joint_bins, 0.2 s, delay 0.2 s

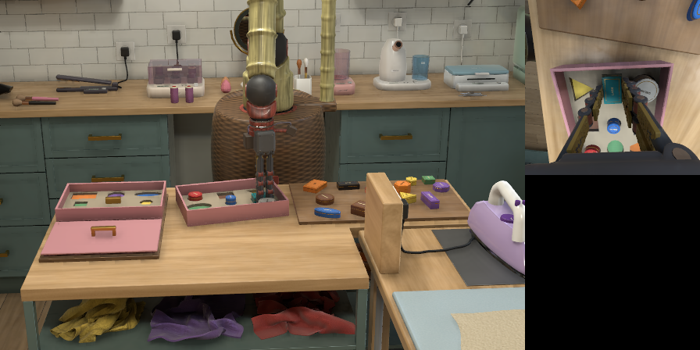R joints 2 11 39 103 0 27 73, 494 -18 40, -1 0 -100, 97 25 -1, 33. Torso joints 267. Camera 2557 -10 829, -94 0 -34, 0 100 -1

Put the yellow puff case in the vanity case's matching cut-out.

128 128 128 128 128 128 128 93 128
